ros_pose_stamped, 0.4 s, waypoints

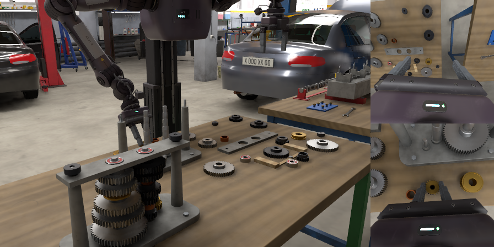R 342 -341 28, 56 9 -82, 18 -98 1, 34. L 426 207 328, 0 0 -100, 0 100 0, 110. Base. Camera 1383 -868 439, -79 54 -29, 56 83 -1
right_pose: {position: {x: 0.3425, y: -0.3411, z: 0.0283}, orientation: {x: -0.951, y: -0.085, z: -0.295, w: 0.023}}
right_gripper: {position: 0.0339}
left_pose: {position: {x: 0.4264, y: 0.2066, z: 0.3283}, orientation: {x: 0.000, y: -1.000, z: 0.000, w: 0.001}}
left_gripper: {position: 0.1100}
base: {forward: 0.0000, left: 0.0000, turn_left: 0.000}

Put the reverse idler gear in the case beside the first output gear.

right_pose: {position: {x: 0.3540, y: -0.3373, z: 0.0579}, orientation: {x: -0.953, y: -0.063, z: -0.295, w: 0.017}}
right_gripper: {position: 0.0003}
left_pose: {position: {x: 0.4265, y: 0.2068, z: 0.3283}, orientation: {x: 0.001, y: -1.000, z: 0.000, w: 0.000}}
